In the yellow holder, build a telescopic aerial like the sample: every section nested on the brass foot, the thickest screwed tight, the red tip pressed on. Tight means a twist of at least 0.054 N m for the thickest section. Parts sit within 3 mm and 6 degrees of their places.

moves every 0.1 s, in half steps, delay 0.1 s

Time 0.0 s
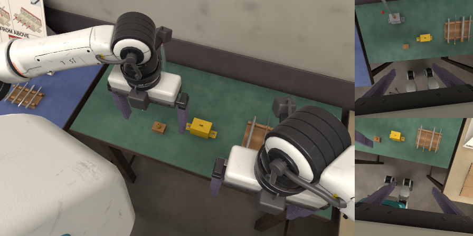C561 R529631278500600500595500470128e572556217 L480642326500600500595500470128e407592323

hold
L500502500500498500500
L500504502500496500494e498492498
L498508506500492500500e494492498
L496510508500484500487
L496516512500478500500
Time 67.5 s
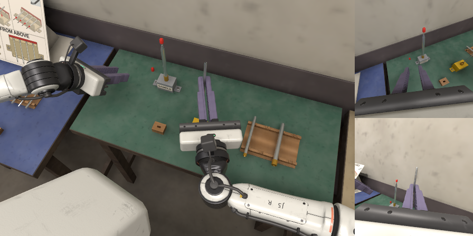C561 R510633351496500600600500504006e582623255 L451658375541571558581500442032e356609303

R500528500
R500526500
R500526500
R500526500e502512502
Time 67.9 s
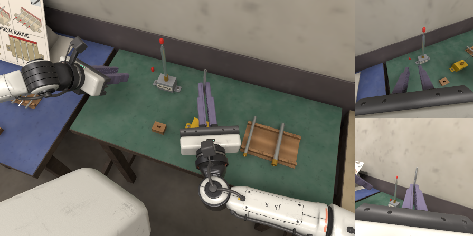C561 R510639351496500600600500504006e582627256 L451658375541571558581500442032e356609303

R500528500e498512504
R500528500e502514502
R500528500e498516504
R498528502e494518508
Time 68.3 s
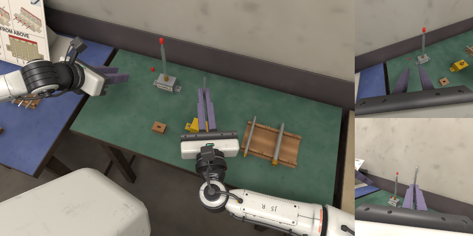C561 R510646351496500600600500504006e582630257 L451658375541571558581500442032e356609303

R498528500e496518506
R500530498e500518502
R500526500e500514502
R500522502
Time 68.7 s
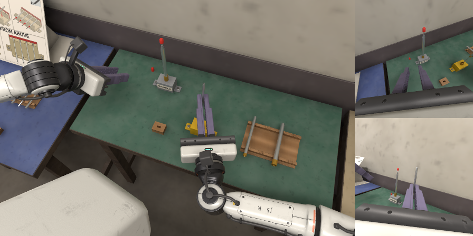C561 R509652351496500600600500504006e581635258 L451658375541571558581500442032e356609303

R500520500
R500520498
R500516498
R500512500
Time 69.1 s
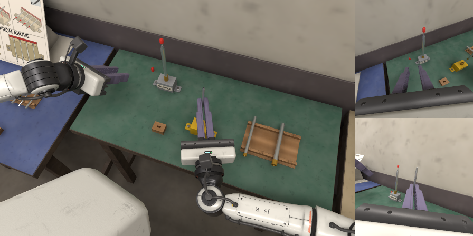C561 R510656351496500600600500504006e581637258 L451658375541571558581500442032e356609303

R500508502
hold
R500502500
hold
R500500500
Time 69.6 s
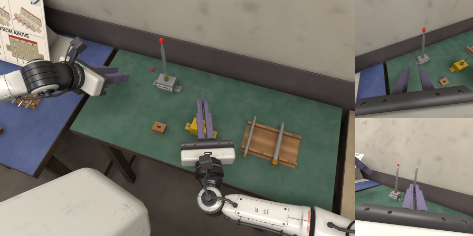C561 R510658351496500600600500504006e581639258 L451658375541571558581500442032e356609303

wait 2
R500500500
R500502500
R500506498
R500508498
R500508500
R500508500
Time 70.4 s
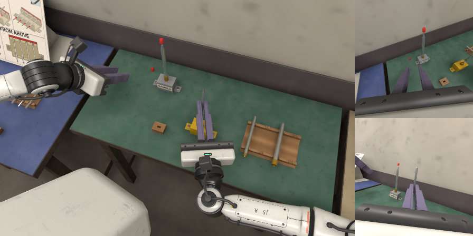C561 R510659351496500600600500504006e581640258 L451658375541571558581500442032e356609303

R500508500
hold
R500502498
R500500498
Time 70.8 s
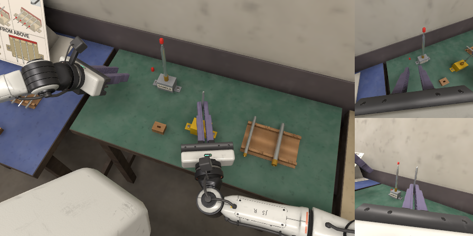C561 R510660351496500600600500504006e581641258 L451658375541571558581500442032e356609303

hold
hold
R500502500
R500504500
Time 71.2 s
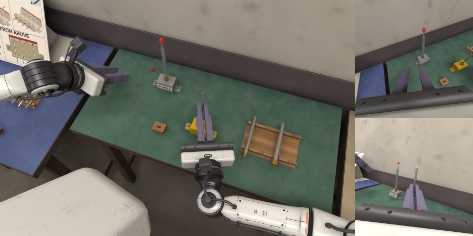C561 R510660351496500600600500504006e581641258 L451658375541571558581500442032e356609303

R500508500
R500510500e498502502
R500508500e500496502
R500504500
